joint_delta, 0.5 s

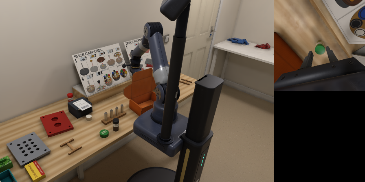R joints 25 45 85 0 51 90, 492 -198 99, -1 0 -100, 91 -40 -1, 46. Torso joints 583. Base. Camera -522 916 902, 57 -65 -50, -73 -68 5

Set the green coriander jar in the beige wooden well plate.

R500531500500469505508
